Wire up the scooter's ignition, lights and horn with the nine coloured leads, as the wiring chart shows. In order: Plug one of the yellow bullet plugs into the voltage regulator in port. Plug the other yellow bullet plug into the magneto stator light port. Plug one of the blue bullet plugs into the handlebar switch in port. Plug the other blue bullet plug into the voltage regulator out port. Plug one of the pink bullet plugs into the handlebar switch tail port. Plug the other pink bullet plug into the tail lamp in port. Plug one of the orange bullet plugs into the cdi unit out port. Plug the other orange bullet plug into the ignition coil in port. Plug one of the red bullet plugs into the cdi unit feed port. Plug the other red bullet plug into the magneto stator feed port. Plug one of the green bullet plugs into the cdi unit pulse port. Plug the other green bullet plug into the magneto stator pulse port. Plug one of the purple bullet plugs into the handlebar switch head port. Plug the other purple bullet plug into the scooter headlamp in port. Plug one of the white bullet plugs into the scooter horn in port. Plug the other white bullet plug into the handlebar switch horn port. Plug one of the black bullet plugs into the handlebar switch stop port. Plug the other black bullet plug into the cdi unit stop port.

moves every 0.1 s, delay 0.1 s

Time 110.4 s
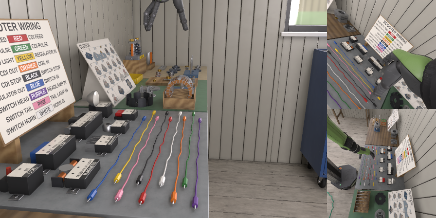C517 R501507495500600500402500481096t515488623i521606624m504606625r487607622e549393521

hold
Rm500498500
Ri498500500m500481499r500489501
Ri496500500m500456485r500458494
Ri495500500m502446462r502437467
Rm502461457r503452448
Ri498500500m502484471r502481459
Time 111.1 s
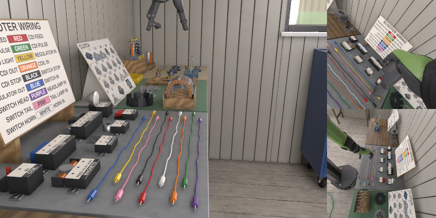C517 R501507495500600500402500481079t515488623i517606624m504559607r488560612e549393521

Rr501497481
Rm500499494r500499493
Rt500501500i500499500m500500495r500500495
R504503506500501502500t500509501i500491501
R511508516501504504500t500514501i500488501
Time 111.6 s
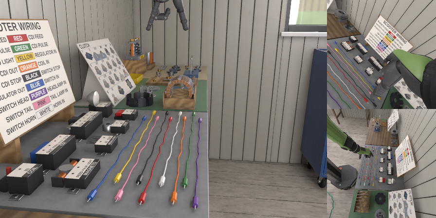C517 R501507495500600500402500481071t515488623i515605624m506543575r490540567e549393521

R518513526501507505500t500515501i500485501
R524515533503509506500t500513500i500486500
R528516537505510507500t500513500i500487500
R529517537506511506500t500513500i500488500
R529516537507512504500t500512500i500488500
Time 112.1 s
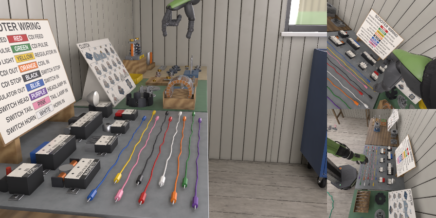C517 R510513510490599505401490494038t515509624i515582625m506543574r490540566e557403540

R530515537508512503500t500510500i500488500
R531515537509512502500t500509500i500489500
R531514538510513501500t500509500i500495500
R531513538511513500500t500503500i500496500
R530512537511512499500t500504500
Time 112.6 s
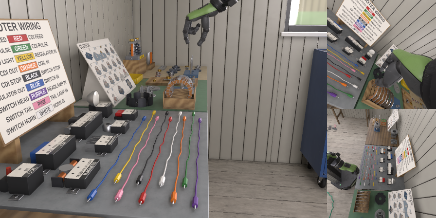C517 R526521531487597522402484514013t515526625i516566625m506543574r490540566e573419558

R530512535511512498500t500504499i500494499
R531511535511512497500t501515496i502485496m500500498r500500497
R529509532510510497500t500501500i500501500m500500501r500501500
R526507529509509497500i499506501m500500501r500500501
R522505525508507497500
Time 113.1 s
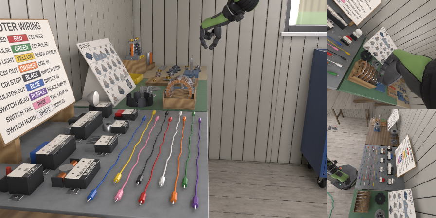C517 R542526550498591542407483532000t516536623i517556623m506543573r490540565e587429565

R519504520506506497500
R513503512504504498500
R506501505502502499500
hold
hold
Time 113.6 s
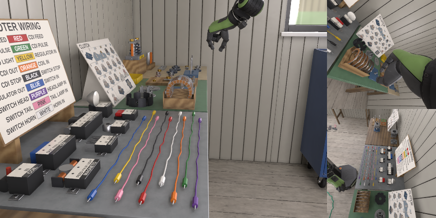C517 R550528560505586550409483539008t515530624i515563625m506543574r490540566e594434568

hold
hold
B500500503
B501500511
B502500523
B503500534
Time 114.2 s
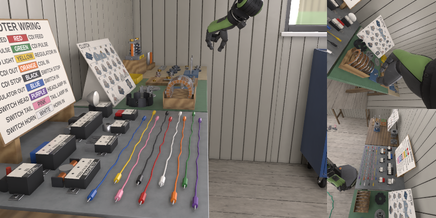C517 R548528558504586550409483537008t515530624i515563625m506543574r490540566e593434567

R498499499 B504500544
B505500553
B505500562
R500500498 B505500568
B506500573
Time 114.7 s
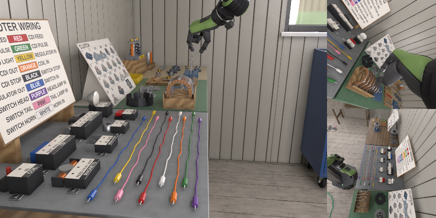C517 R526528537495586550403483519008t515530624i515563625m506543574r490540566e572435557

B507501577
R499500499 B507501580
R499500499500500500500 B507501580
B507501579
B506501576
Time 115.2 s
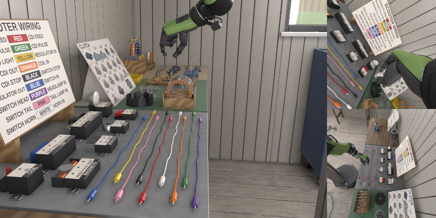C517 R502528498481586547402483490008t515530624i515563625m506543574r490540566e541435531

B506501571
B505501565
B505500558
B504500550
B504500540
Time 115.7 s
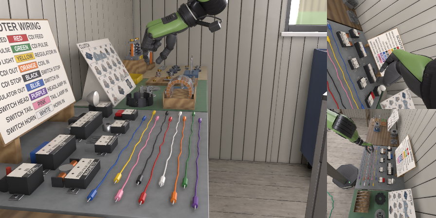C517 R491528462470586540407483467008t515530624i515563625m506543574r490540566e520435502

R501500501 B503500530
B501500519
hold
hold
hold
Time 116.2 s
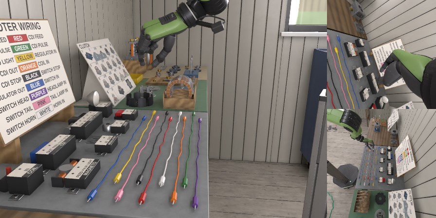C517 R490528449467586538410483459008t515530624i515563625m506543574r490540566e514434488

hold
R500500500
hold
hold
hold
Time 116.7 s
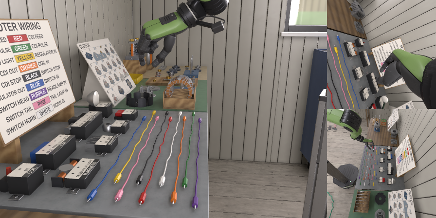C517 R490528450467586538410483460008t515530624i515563625m506543574r490540566e513434488

R500503500e500504500
R500510500e500510500
R500517499e500517499
R500523499e496517492
R501528500e490513479
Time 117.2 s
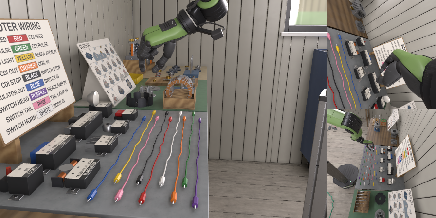C517 R490533450467586538410483460008t515530624i515563625m506543574r490540566e513438488

R501528500e490514478
R500524499e498521496
R500523499e502523504
R501523501e500522500
R501523500e499521497
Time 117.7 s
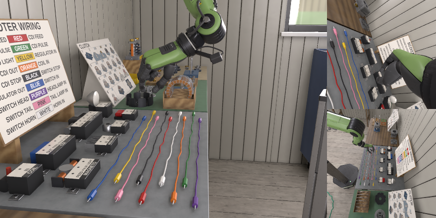C517 R490547450467587537410483459008t515530624i515563625m506543574r490540566e510448482

R500523498e501523502
R500523498e502524504
R501523500e501523502
R501521500e504526509
R500515499e512532525
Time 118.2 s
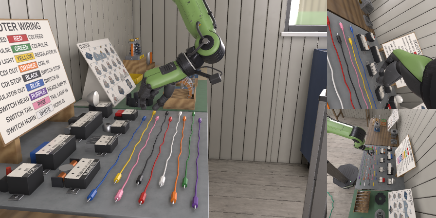C517 R490560450467587537410483459008t515530624i515563625m506543574r490540566e511460482

R500508499e510522520
Re502507504
hold
hold
hold
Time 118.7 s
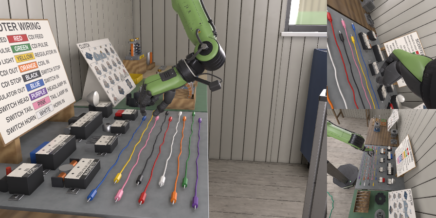C517 R490563450467586538410483460008t515530624i515563625m506543574r490540566e514469489

hold
R498502513503503501500
R497504525507506503500
R496505537509508504500
R496506544511509503500
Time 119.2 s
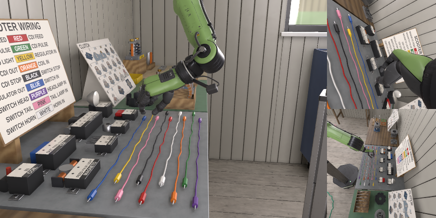C517 R489564457467583545408483464008t515530624i515563625m506543574r490540566e516471492

R496507547512511503500
R498508549512511503500
R498507550512510503500
R498507550512510502500
R498508549512510501500
